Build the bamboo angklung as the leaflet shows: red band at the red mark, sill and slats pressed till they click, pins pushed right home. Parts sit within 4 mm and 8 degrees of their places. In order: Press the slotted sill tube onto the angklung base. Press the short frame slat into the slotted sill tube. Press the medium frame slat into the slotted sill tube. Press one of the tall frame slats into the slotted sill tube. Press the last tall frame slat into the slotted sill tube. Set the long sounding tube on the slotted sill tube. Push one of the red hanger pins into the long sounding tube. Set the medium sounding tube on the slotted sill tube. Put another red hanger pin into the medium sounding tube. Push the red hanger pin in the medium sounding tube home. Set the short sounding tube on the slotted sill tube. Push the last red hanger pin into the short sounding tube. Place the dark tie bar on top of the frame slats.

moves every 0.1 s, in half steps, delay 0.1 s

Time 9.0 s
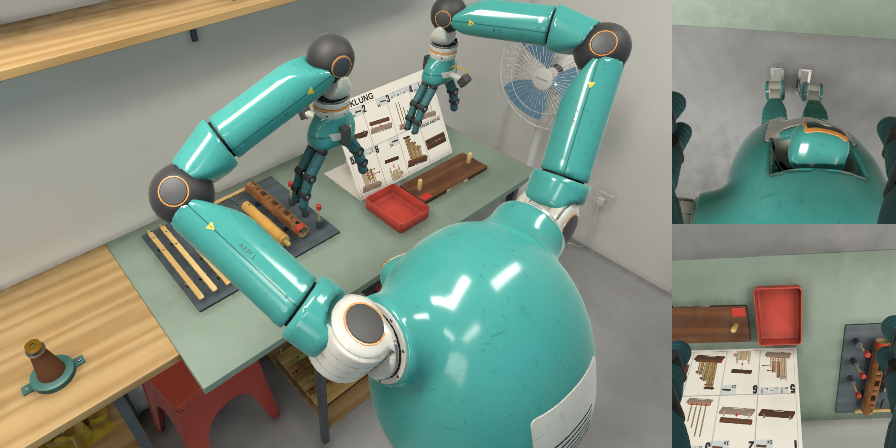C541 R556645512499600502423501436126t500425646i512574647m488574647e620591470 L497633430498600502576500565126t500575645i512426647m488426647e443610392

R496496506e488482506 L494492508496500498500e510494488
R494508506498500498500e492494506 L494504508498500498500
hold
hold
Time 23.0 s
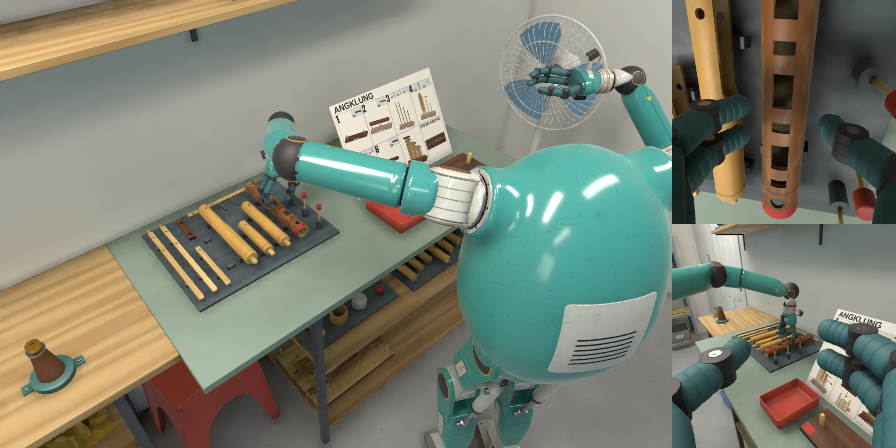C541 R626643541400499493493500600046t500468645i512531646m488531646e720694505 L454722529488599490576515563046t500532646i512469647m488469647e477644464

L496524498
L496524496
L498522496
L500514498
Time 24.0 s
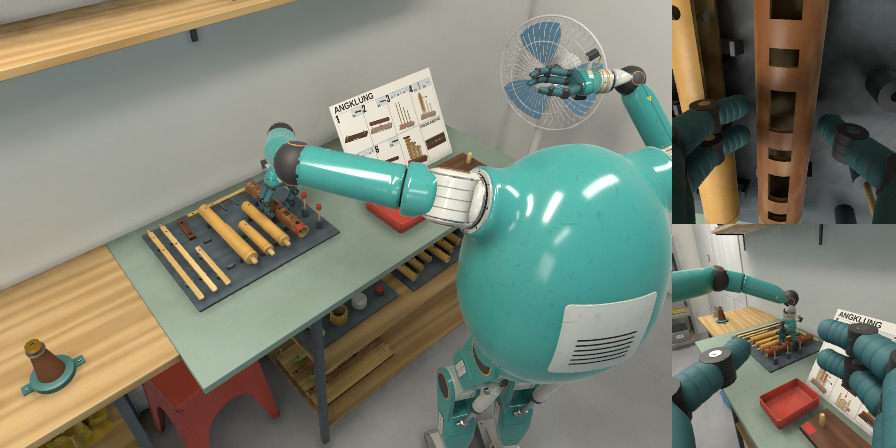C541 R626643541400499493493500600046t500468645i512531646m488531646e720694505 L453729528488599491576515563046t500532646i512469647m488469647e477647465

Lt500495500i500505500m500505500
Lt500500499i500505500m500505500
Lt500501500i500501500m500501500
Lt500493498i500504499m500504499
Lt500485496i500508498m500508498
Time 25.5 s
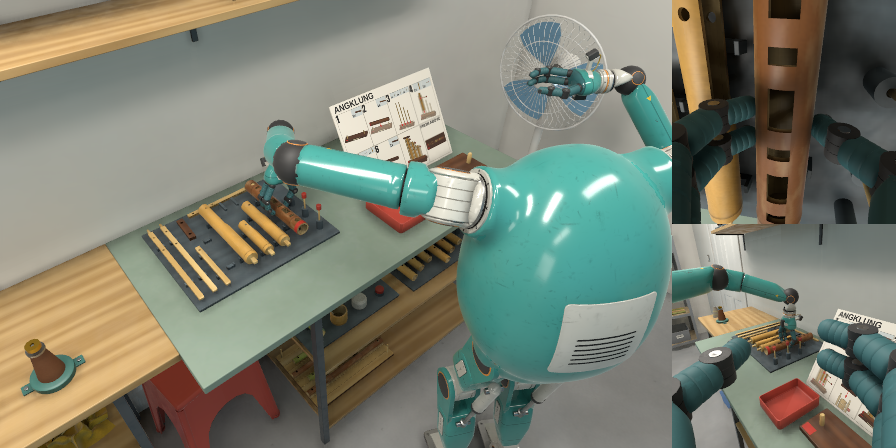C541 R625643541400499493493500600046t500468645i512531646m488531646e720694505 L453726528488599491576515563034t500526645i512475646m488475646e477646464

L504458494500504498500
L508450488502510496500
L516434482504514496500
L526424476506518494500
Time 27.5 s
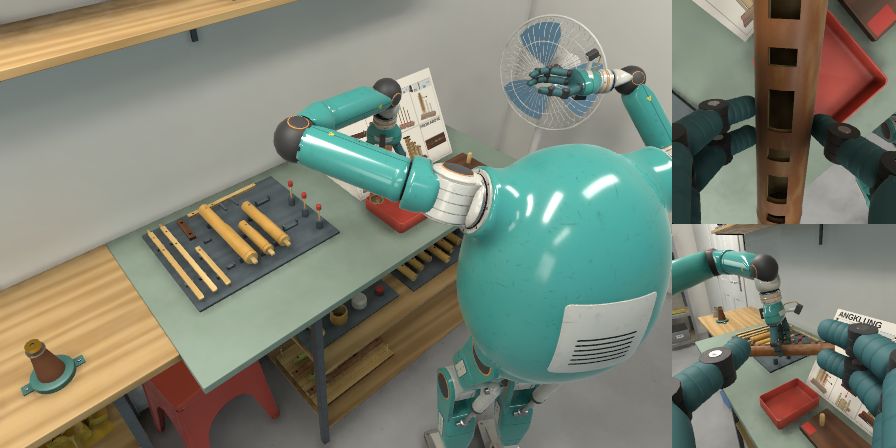C541 R625643541400499493493500600046t500468645i512531646m488531646e720694505 L531694531500599515598503481034t500526645i512474646m488475646e479633467

L596512543504528504500e549518592
L596514545504528506500
L594514549502526506500
L592514553502526508500
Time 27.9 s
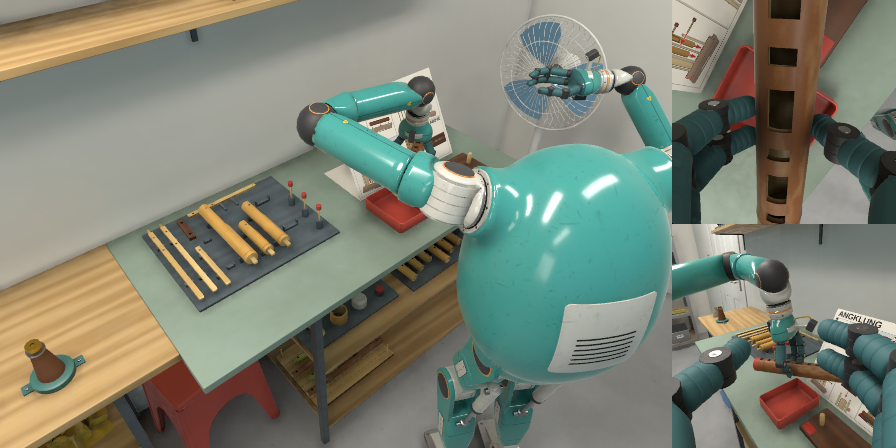C541 R625643541400500493493500600046t500468645i512531646m488531646e720694505 L552696540500598518592508461034t500526645i512474646m488475646e490637488

L590518555500526508500
L588520556500524508500
L584522560500524508500
L582526562498522508500
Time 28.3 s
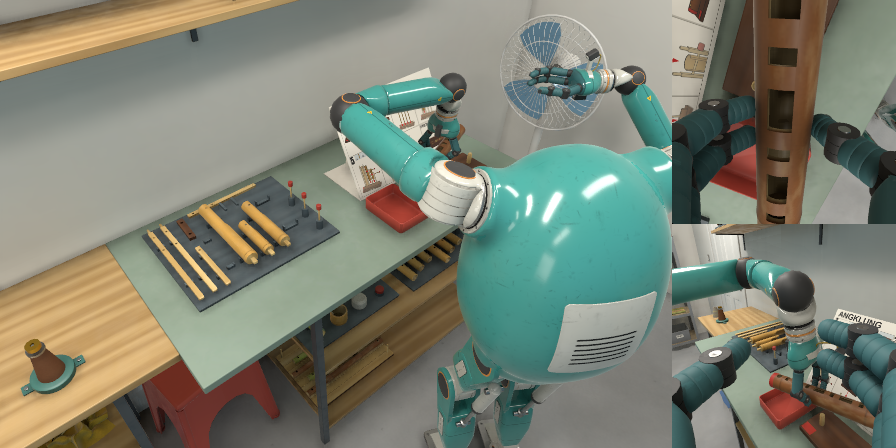C541 R625643541400500493493500600046t500468645i512531646m488531646e720694505 L572700553497598518582513444034t500526645i512474646m488475646e509641506

L580530564498520508500
L578532564498520508500
L574534564498518506500
L570536560496514504500
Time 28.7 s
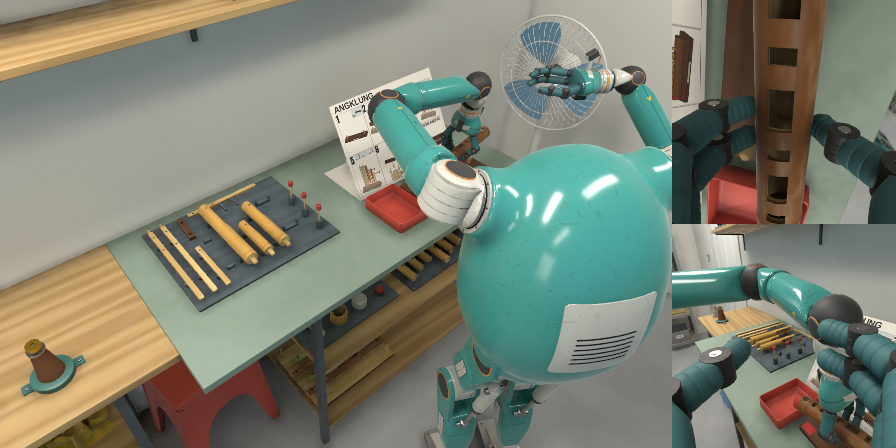C541 R625643541400499493493500600046t500468645i512531646m488531646e720694505 L590707567493599516571516431034t500526645i512475646m488475646e532645516

L560534552498512504500
L548528544498510502500
L536522534500506502500
L526516524500504500500
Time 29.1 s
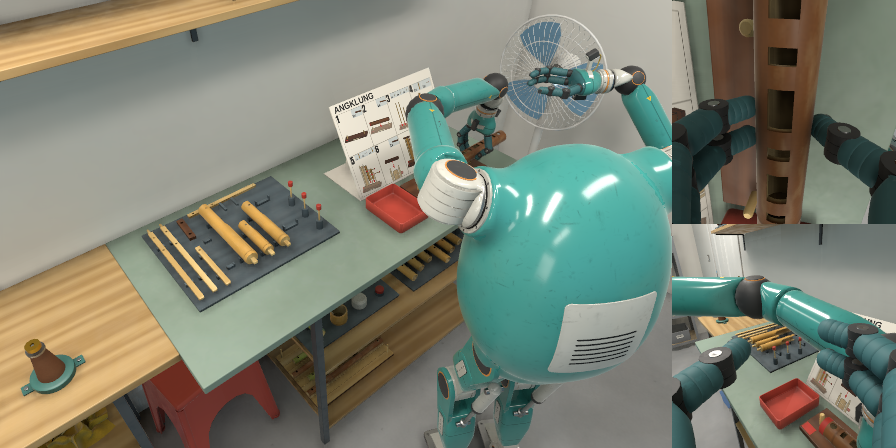C541 R626643541400499493493500600046t500468645i512531646m488531646e720694505 L603714578491599513563516424034t500526645i512475646m488475646e554650519

L514508514
hold
L498500500502500500500
hold
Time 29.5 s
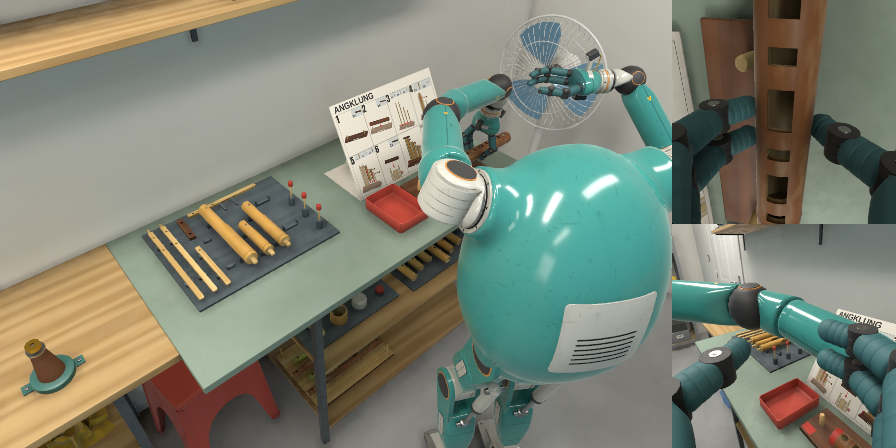C541 R626643541400499493493500600046t500468645i512531646m488531646e720694505 L607716581491599513562515423034t500526645i512475646m488475646e562651519

L500500500
hold
L498500498
L484500494
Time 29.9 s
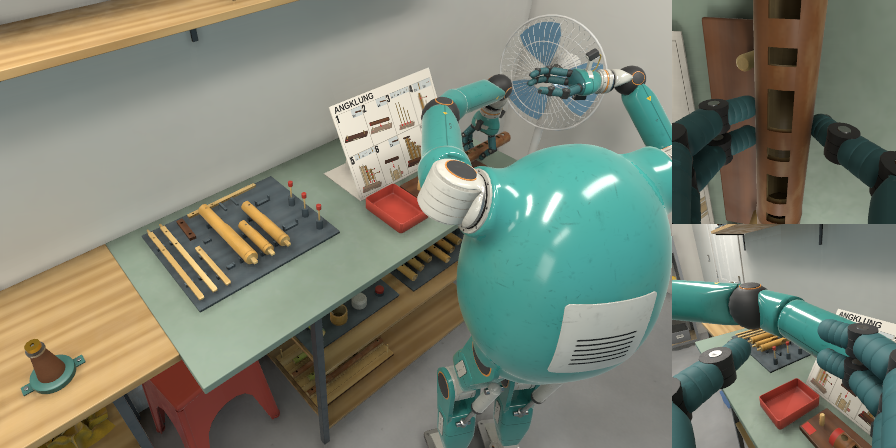C541 R626643541400499493493500600046t500468645i512531646m488531646e720694505 L606716581491599513562516423034t500526645i512475646m488475646e562651519

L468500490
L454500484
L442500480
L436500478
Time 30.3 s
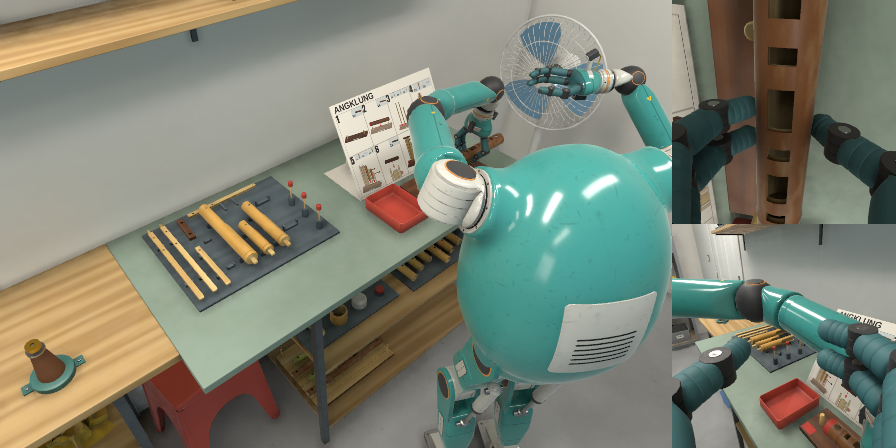C541 R626643541400499493493500600046t500468645i512531646m488531646e720694505 L599717579491599513562516423034t500526645i512475646m488475646e553651519

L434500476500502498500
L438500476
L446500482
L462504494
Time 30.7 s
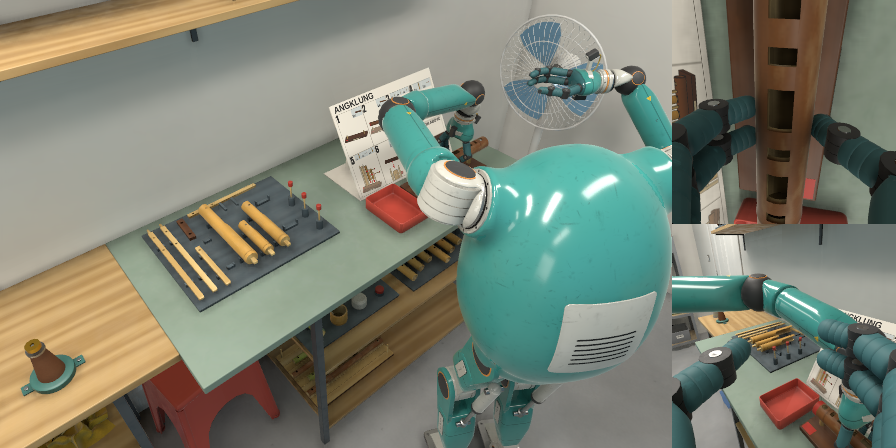C541 R625643541400499493493500600046t500468645i512531646m488531646e720694505 L585717574492599514561516423034t500526645i512475646m488475646e535650517

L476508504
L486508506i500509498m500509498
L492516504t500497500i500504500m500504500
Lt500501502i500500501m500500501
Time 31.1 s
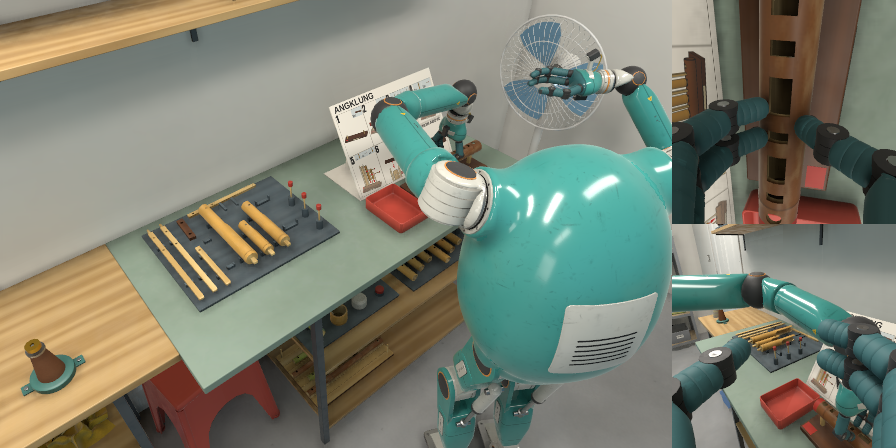C541 R626643541400499493493500600046t500468645i512531646m488531646e720694505 L581716574492599514561516422017t500516642i512481645m488481645e530649516

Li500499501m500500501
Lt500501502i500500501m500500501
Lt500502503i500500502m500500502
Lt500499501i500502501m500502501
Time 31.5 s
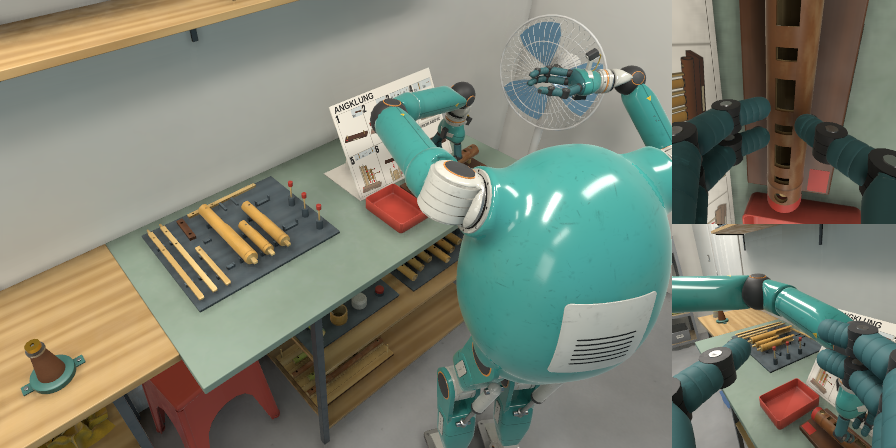C541 R626642541400499493493500600046t500468645i512531646m488531646e720694505 L580718574492599514561516423016t500516644i512483645m488483645e530650516

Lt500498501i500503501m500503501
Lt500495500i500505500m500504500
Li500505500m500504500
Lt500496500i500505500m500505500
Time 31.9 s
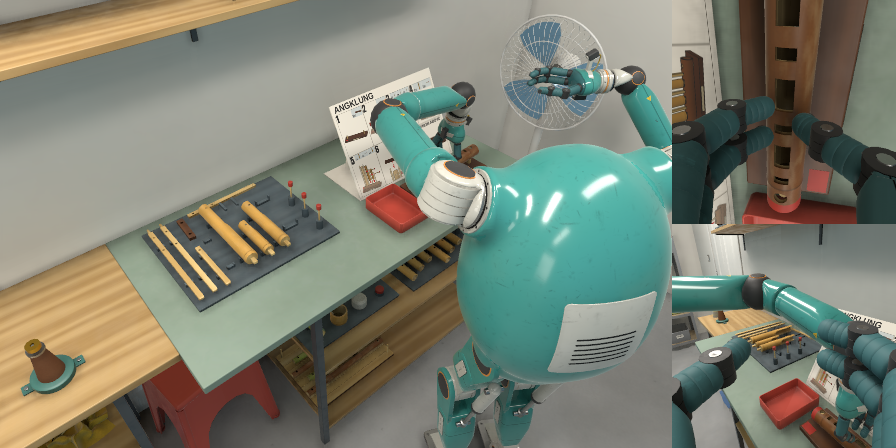C541 R626643541400499493493500600046t500468645i512531646m488531646e720694505 L580718574492599514561516422010t500513645i512486647m488486646e530650516

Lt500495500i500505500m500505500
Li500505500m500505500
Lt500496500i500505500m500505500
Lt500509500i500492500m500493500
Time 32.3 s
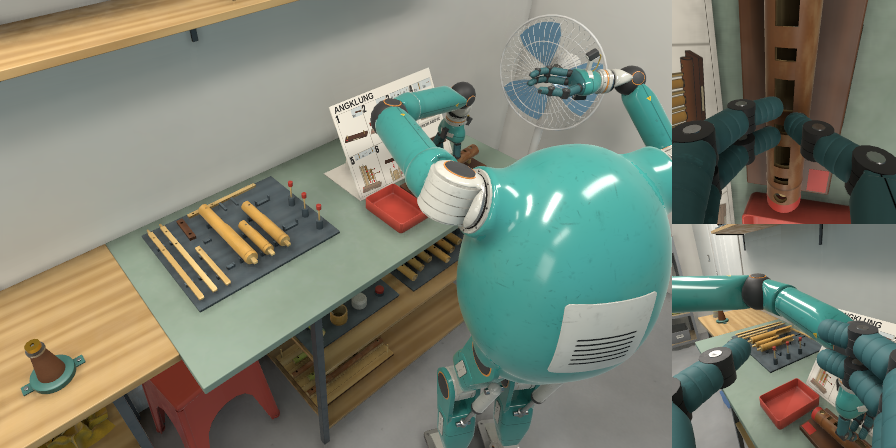C541 R626643541400499493493500600046t500468645i512531646m488531646e720694505 L580718574492599514561516422000t500508645i512492647m488491647e530650516

Lt500518500i500483500m500483500
Lt500524500i500476500m500476500
Lt500518500
hold
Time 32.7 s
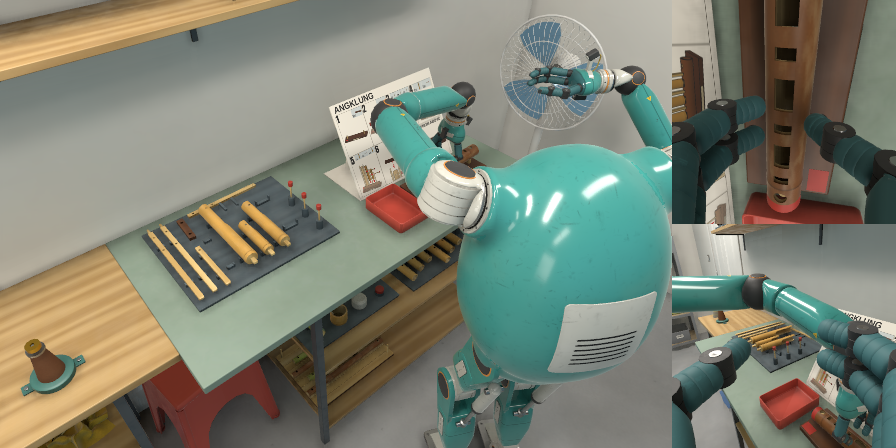C541 R626643541400499493493500600046t500468645i512531646m488531646e720694505 L580718574492599514561516422039t500529646i512473647m488472647e530650516

hold
hold
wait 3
L506506504500500496500
L510512508502500492500
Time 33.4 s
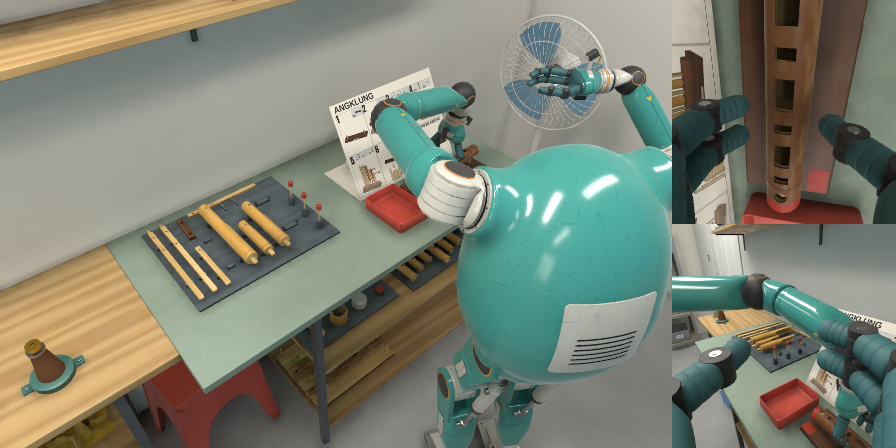C541 R626643541400499493493500600046t500468645i512531646m488531646e720694505 L580718574492599514561516422048t500533645i512468647m488468647e530650516

L512516510502500492500
L510516508502498494500
L508518506
L502522504500500498500
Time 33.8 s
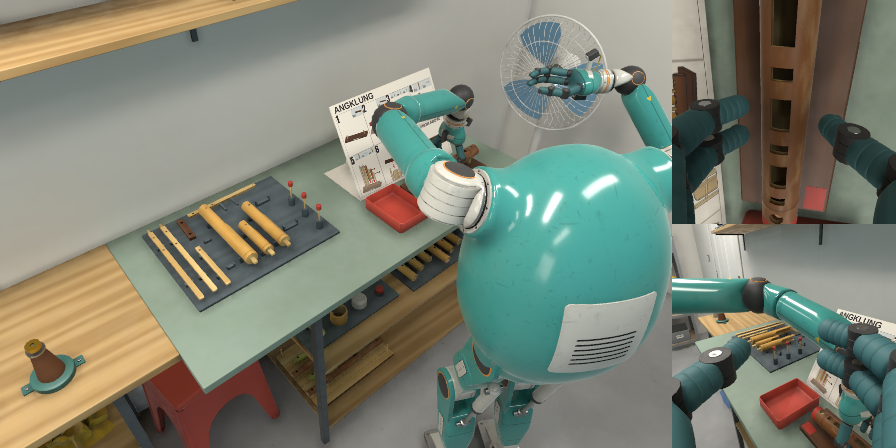C541 R626643541400499493493500600046t500468645i512531646m488531646e720694505 L583721576497599515562513423048t500533645i512468647m488468647e531653516

L500524502
L500522502
L500512502
L500504502
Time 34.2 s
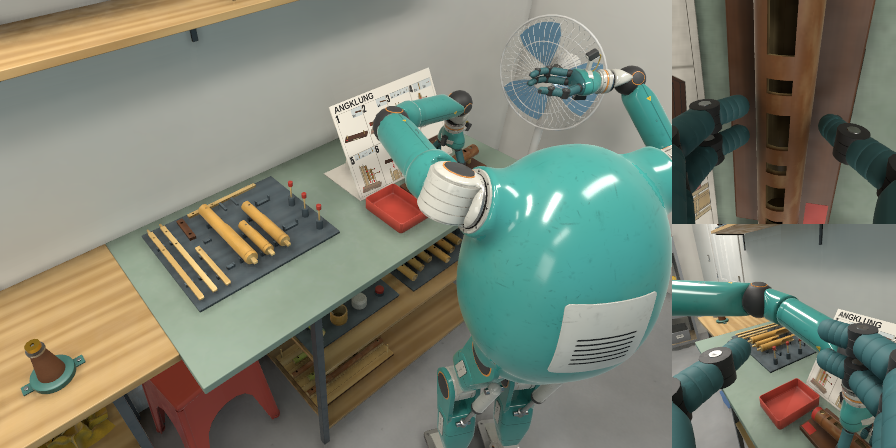C541 R625643541400499493493500600046t500468645i512531646m488531646e720694505 L583726576498599514562513423048t500533645i512468647m488468647e532656516

hold
hold
Lt500496500i500505500m500504500
Lt500495500m500505500
Lt500495500i500505500m500505500
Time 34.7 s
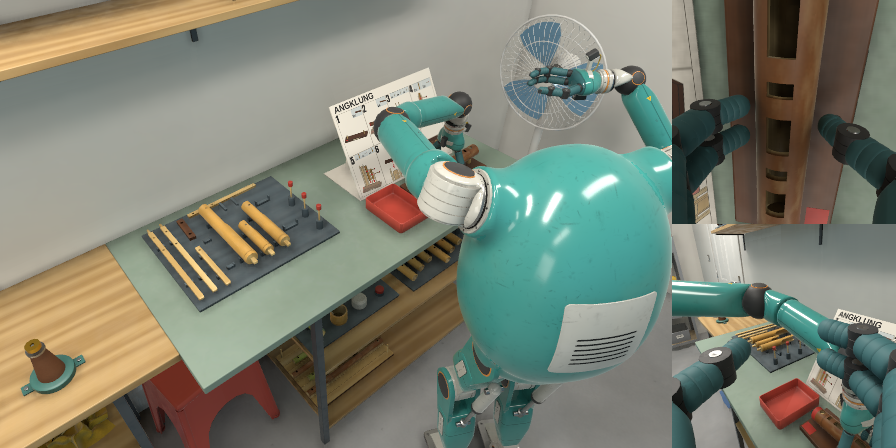C541 R626643541400499493493500600046t500468645i512531646m488531646e720694505 L583726577498599515562513423045t500531646i512470647m488469647e532656516

Lt500495500i500506500m500505500
Lt500495500i500505500m500505500
Lt500500499i500506500m500505500
Lt500501500i500506500m500505500
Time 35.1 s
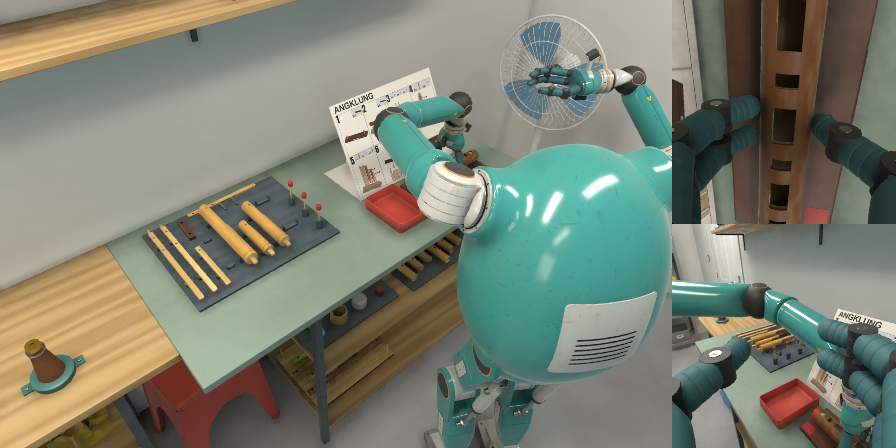C541 R626643541400499493493500600046t500468645i512531646m488531646e720694505 L583726577498599515562513423034t500527646i512477647m488476647e532656516

Li500501500m500505500
Lm500505500
Lt500496499i500503499m500502499
Lt500489497i500509497m500506498
Lt500483495i500514496m500511496
Lt500482494i500514495m500513495
Lt500486496i500511497m500511497
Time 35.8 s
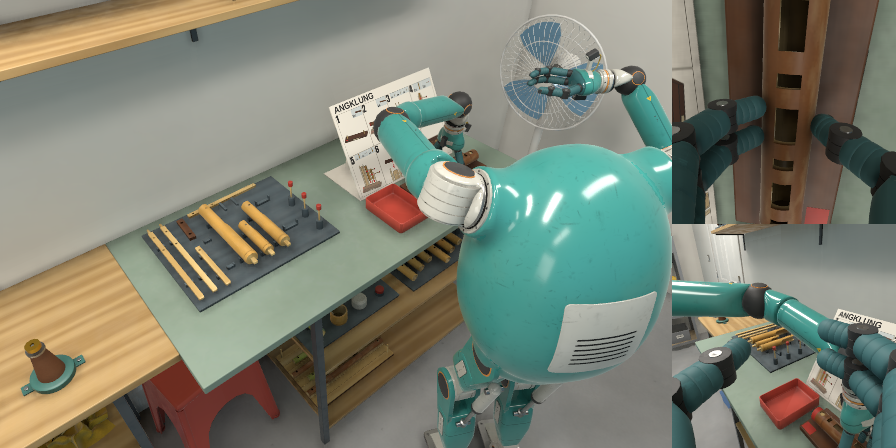C541 R626643541400499493493500600046t500468645i512531646m488531646e720694505 L583726577498599515562513423029t500526645i512480646m488479646e532656516

Lt500491498i500507498m500507498
Lt500496499i500504499m500504499
hold
Lt500495499
L500502500494500506500m500504499
L502504500490502512500
L502506500492502510500
L500510500
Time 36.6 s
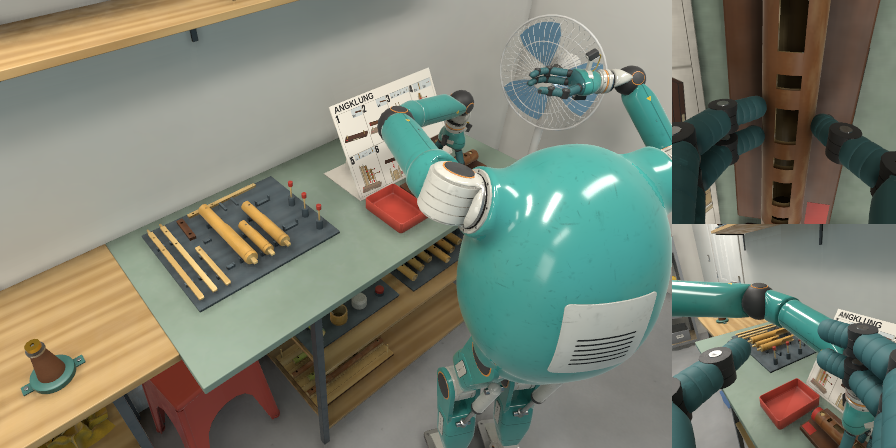C541 R625643541400499493493500600046t500468645i512531646m488531646e720694505 L583726577494599511562513422031t500527645i512480646m488479646e536655517

L498514500
L498516500
L498518500
L498520500
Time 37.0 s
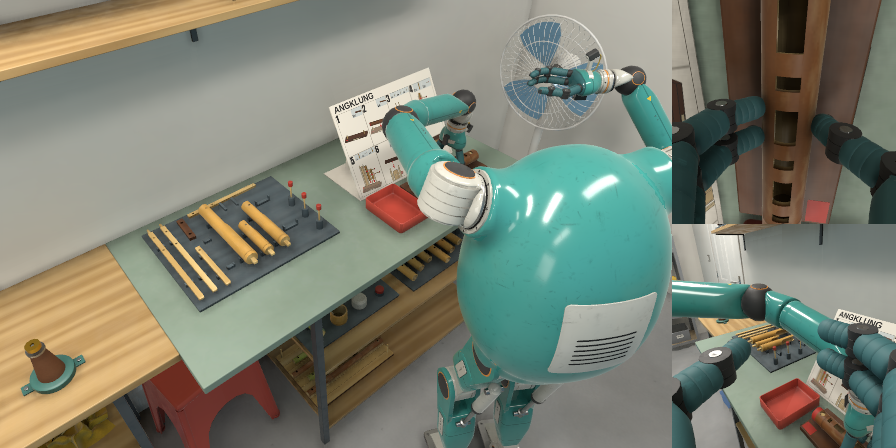C541 R625643541400499493493500600046t500468645i512531646m488531646e720694505 L583726577492599510561513422031t500527645i512480646m488479646e538656517

L498520500
hold
Lt500493499i500507499m500505499
Lt500492498i500508498m500506498
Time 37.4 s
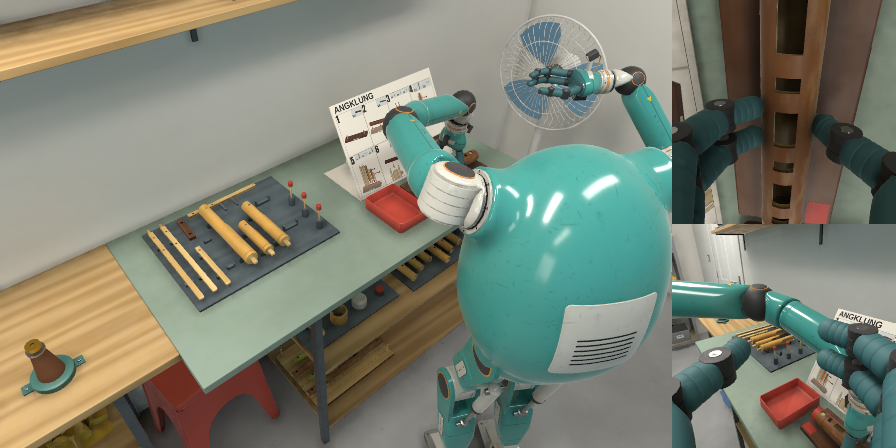C541 R626643541400499493493500600046t500468645i512531646m488531646e720694505 L583727577492599510561513422032t500528645i512479646m488479646e538656517

Lt500490497i500509498m500507498
L498520498
L498522498t500489497i500510498m500508498
L498522498
L498524498t500487497i500512497m500510498
hold
Lt500485497i500513497m500511498
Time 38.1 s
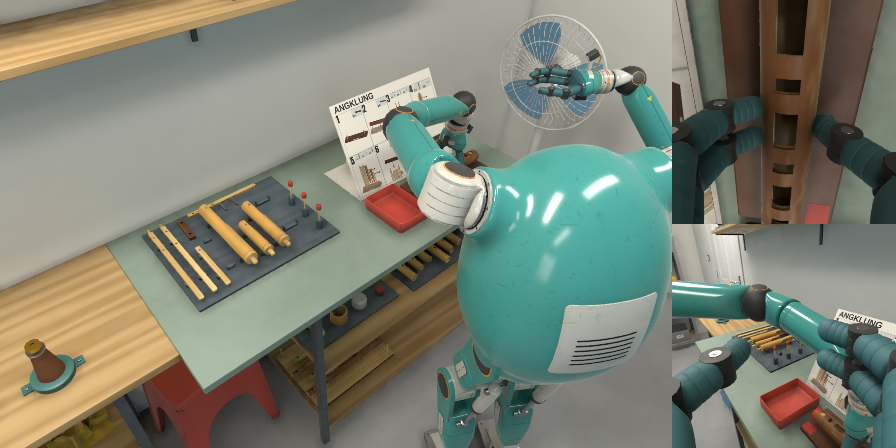C541 R626643541400499493493500600046t500468645i512531646m488531646e720694505 L583727577492599510561513422031t500527645i512479646m488479646e538656517

L498522498
Lt500484496i500514497m500512497
L498520498t500487497i500511498m500510498
L498510498t500496499i500504499m500503499
L498500498t500501500i500499500m500499500
L498498500t500503500i500498500m500498500
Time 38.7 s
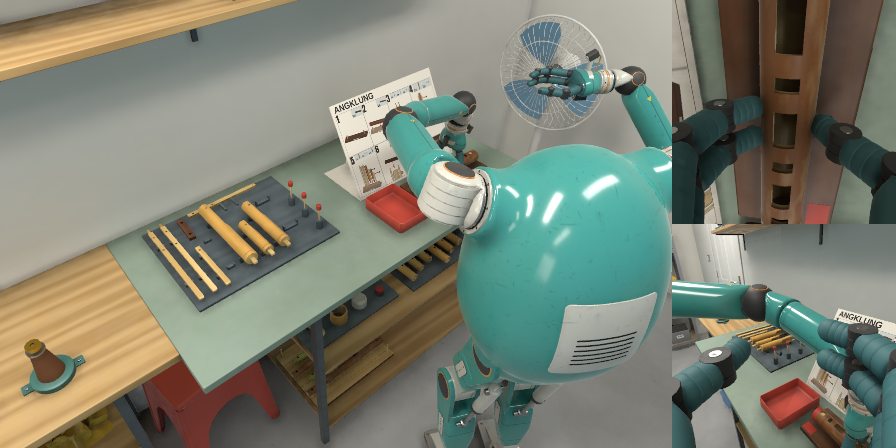C541 R626643541400499493493500600046t500468645i512531646m488531646e720694505 L583727577492599510561513422032t500527645i512478646m488478646e538656517

Lt500504500i500497500m500497500
Li500497500m500497500
Lt500502500
Lt500500501i500495500m500495500
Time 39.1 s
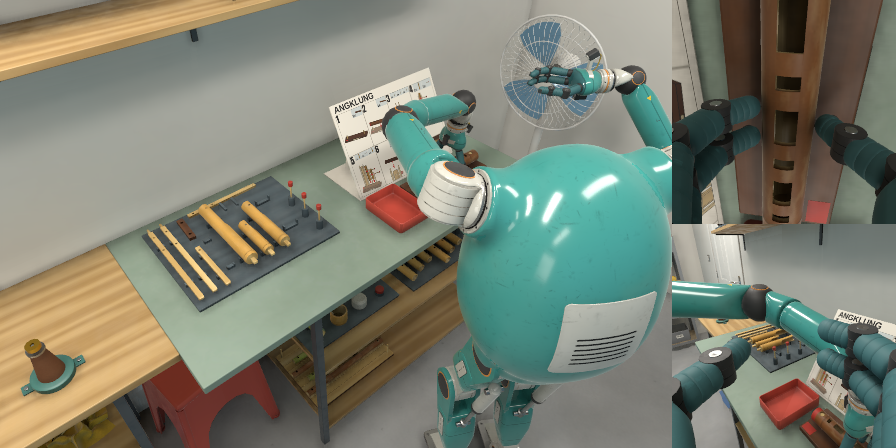C541 R626642541400499493493499600046t500468645i512531646m488531646e720694505 L583727577492599510561513422038t500531645i512475646m488475646e537656517

Lt500499500
Lt500499500
hold
L500504498
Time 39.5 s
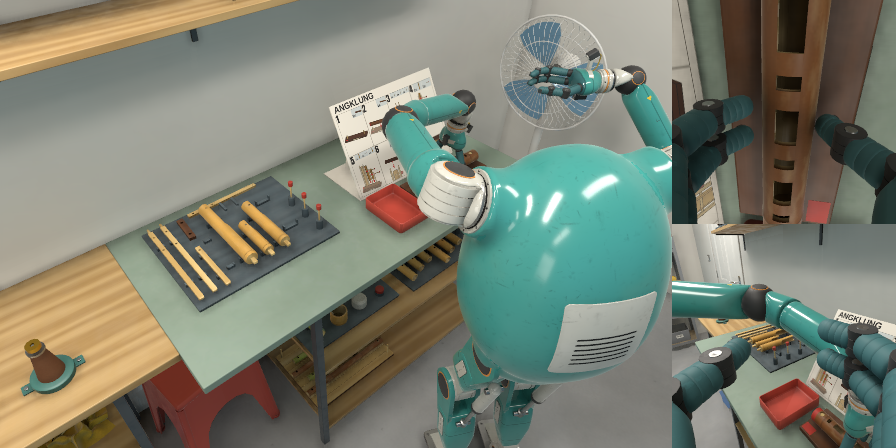C541 R626642541400499493493499600046t500468645i512531646m488531646e720694505 L583727577492599510561513422043t500531645i512471647m488471646e538656517

hold
L500504500
hold
Lt500501500
hold
L500494498
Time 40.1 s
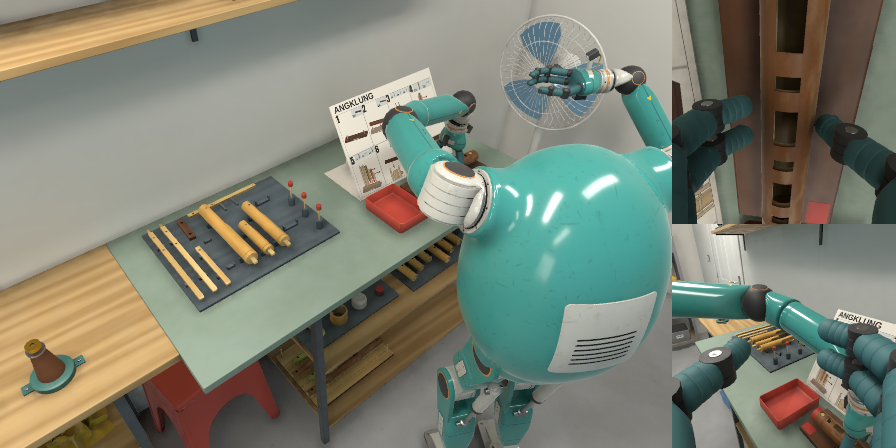C541 R626642541400499493493500600046t500468645i512531646m488531646e720694505 L583727577492599510561513422043t500531645i512470647m488470646e538656517

L500482500
L500474500
L500474500
L500480500
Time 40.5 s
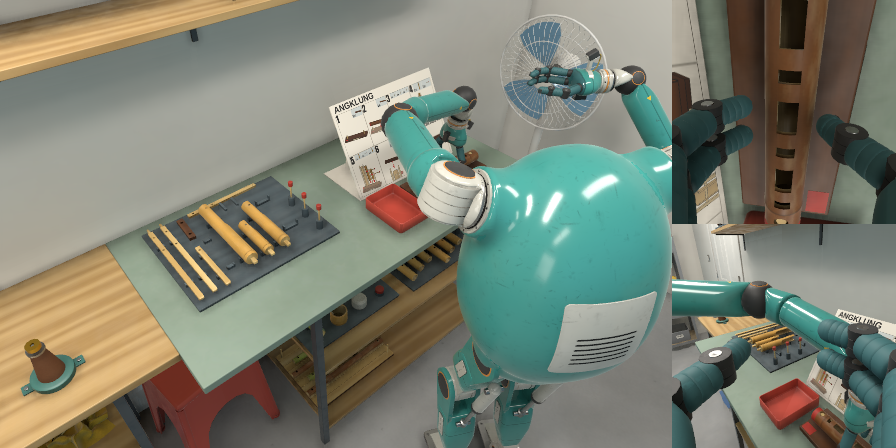C541 R626642541400499493493500600046t500468645i512531646m488531646e720694505 L583723577492599510561513422044t500531645i512470647m488470646e537654517

hold
hold
hold
L486490494498496500500t500492500i500508500m500508500
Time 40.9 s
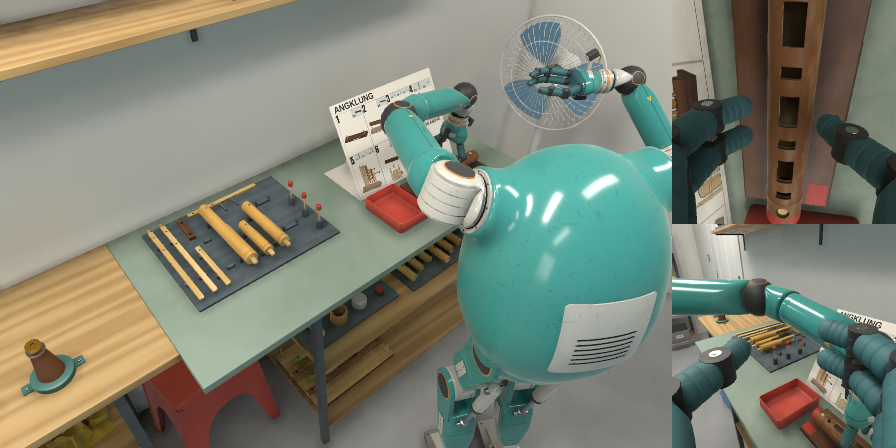C541 R626642541400499493493500600046t500468645i512531646m488531646e720694505 L583721577492599510561513422044t500531645i512470647m488470646e537652517

L470476488498490500500t500489500i500512500m500512500
L454466482498486500500t500489500
L440464474496482500500t500496499i500503499m500503499
L424464466494478500500t500486496i500511497m500510497
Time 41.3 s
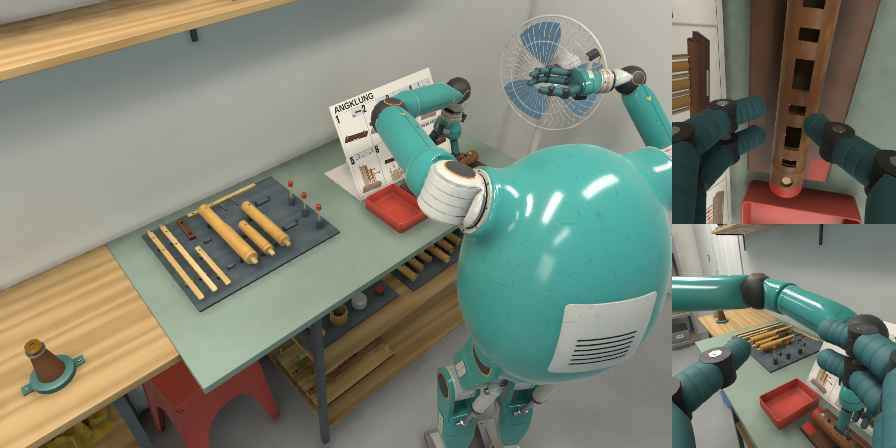C541 R626642541400499493493500600046t500468645i512531646m488531646e720694505 L575715573491599508567512427023t500521645i512481647m488481646e531650516

L414466460494476498500t500497499i500502499m500502499
L408472455496474496500t500487496i500511497m500510497
L404478455496474498500t500504503i500497502m500498502
L402484453494474498500t500496499i500503499m500503500
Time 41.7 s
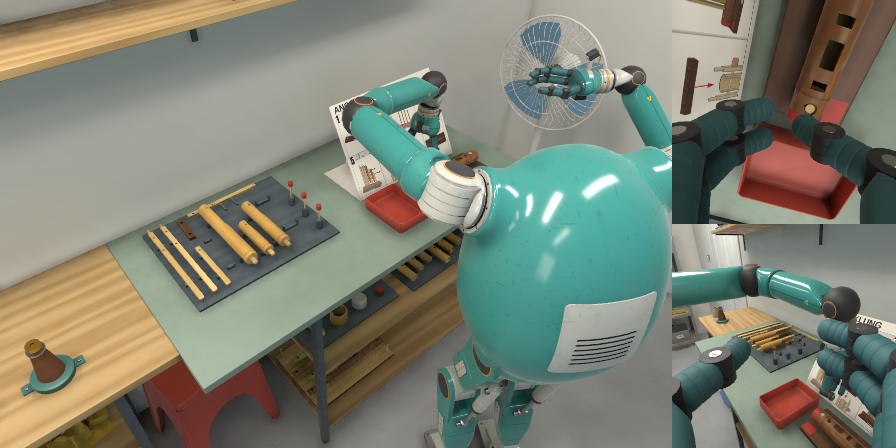C541 R626642541400499493493500600046t500468645i512531646m488531646e720694505 L556708564492600503580508441008t500512642i512487644m488487644e513645508

L404486453496476496500t500507503i500495502m500495502
L404490453496476496500m500497501
L402492453496476496500
L404494451498476498500
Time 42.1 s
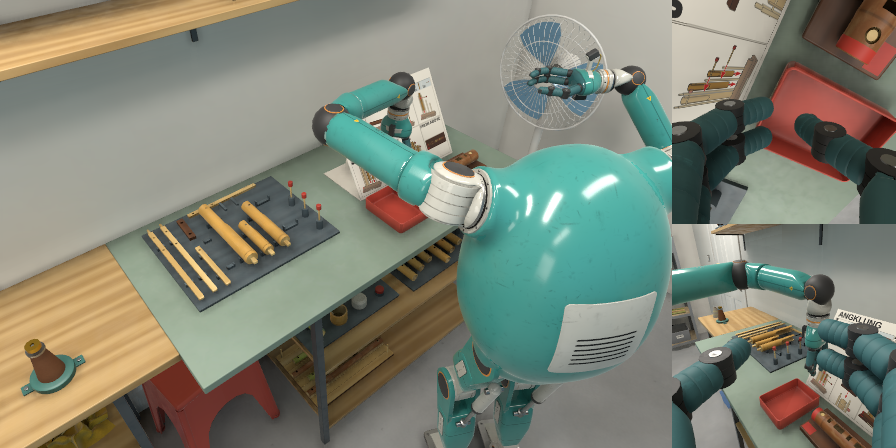C541 R626642541400499493493500600046t500468645i512531646m488531646e720694505 L535705554495600499590505457016t500517645i512484646m488484646e496642495

L404496451498476498500
L404496451498478498500
L404496449498478498500
L404498449498478498500
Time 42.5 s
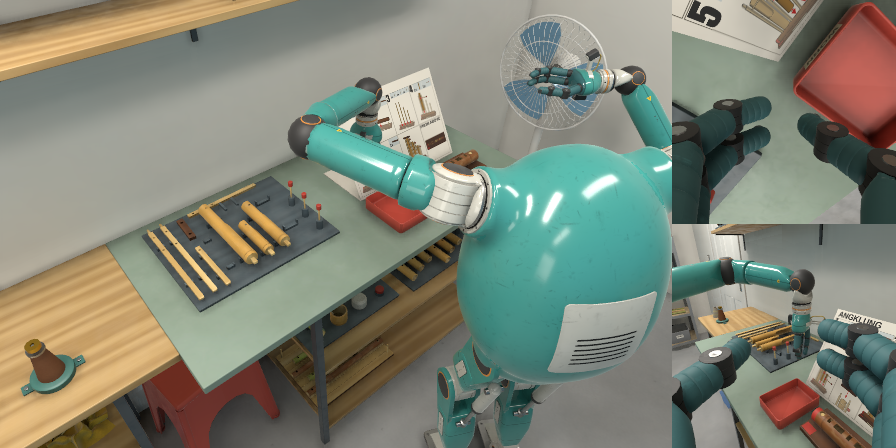C541 R626643541400499493493500600046t500468645i512531646m488531646e720694505 L514704543497600498596502473018t500518645i512483646m488483646e484640479

L404498449496478500500
L404498449498478500500
L404498447498478500500e482478436
L406500445498478500500e486478438
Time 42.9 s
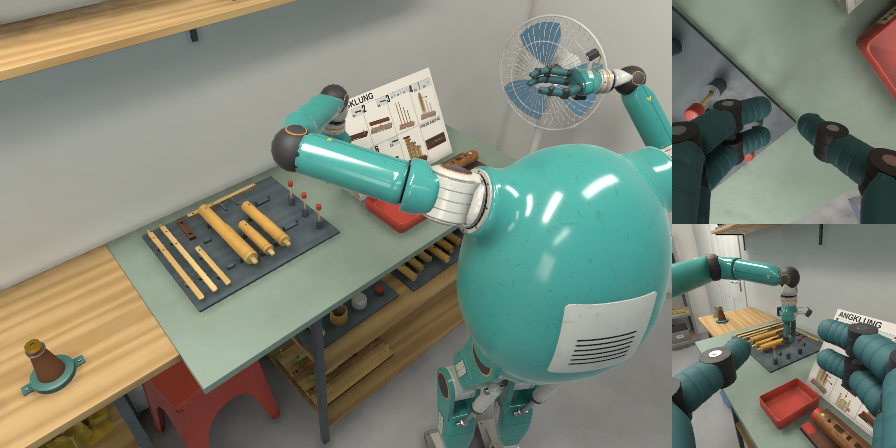C541 R626643541400499493493500600046t500468645i512531646m488531646e720694505 L493704531498600496599501490018t500518645i512483646m488483646e477637463

L406500445498478500500e490480442
L408502443498478502500
L408500445500478502500
L408506441498478502500
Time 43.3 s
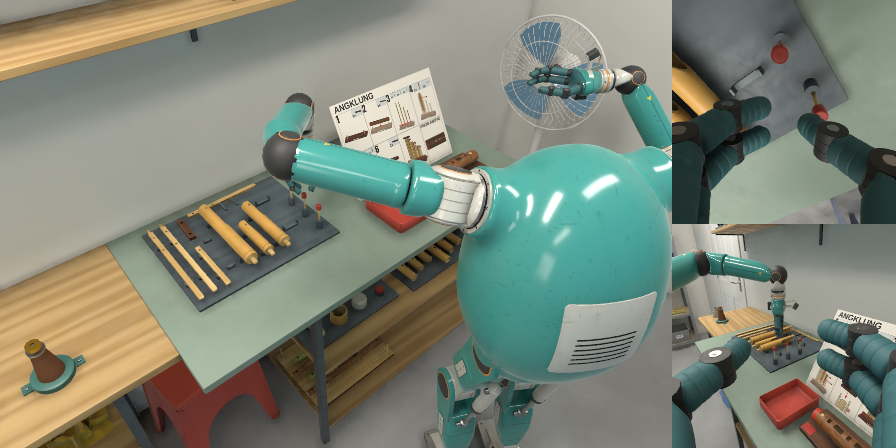C541 R626643541400499493493500600046t500468645i512531646m488531646e720694505 L470704517499600495600501509018t500518645i512483646m488483646e474632447

L408504441498478502500
L410506439498476504500
L412510440498476504500
L412512440500478504500
